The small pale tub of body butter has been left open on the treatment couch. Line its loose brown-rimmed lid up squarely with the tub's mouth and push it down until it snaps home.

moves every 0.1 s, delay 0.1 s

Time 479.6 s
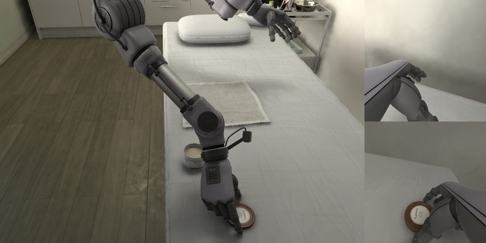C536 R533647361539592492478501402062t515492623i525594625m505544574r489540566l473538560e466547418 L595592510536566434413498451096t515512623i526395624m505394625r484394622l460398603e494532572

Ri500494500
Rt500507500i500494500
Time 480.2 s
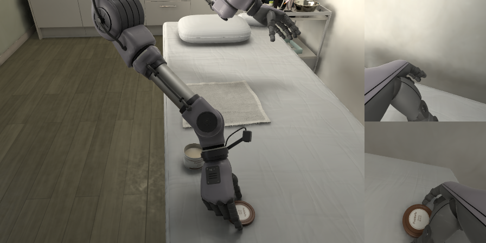C536 R533646360539592493478502403055t516494624i524585625m505544574r489540566l473538560e465547418 L595592510536566434413498451096t515512623i526395624m505394625r484394622l460398603e494532572

Rt499509501i499495500
Ri499495500
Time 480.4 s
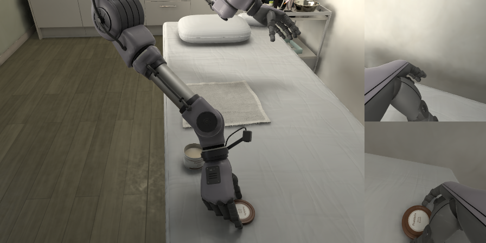C536 R533646360539592493478502403052t516496624i524582625m505544574r489540566l473538560e465547418 L595592510536566434413498451096t515512623i526395624m505394625r484394622l460398603e494532572

hold
Rt499506501i500497500
Rt499515502i499490499m500500498r500500498l500500498
Rt500523501i499483497m500500497r500500497
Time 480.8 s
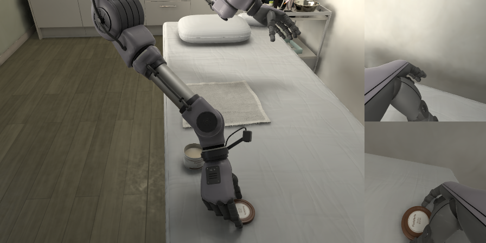C536 R533646360539592493478502403050t516496624i523579626m505544574r489540566l473538560e465547418 L595592509536566434413498451096t515512623i526395624m505394625r484394622l460398603e494532572

Rt500526500i498481496m500500497r500500497l500500497
Rt500526500m500500497r500500497
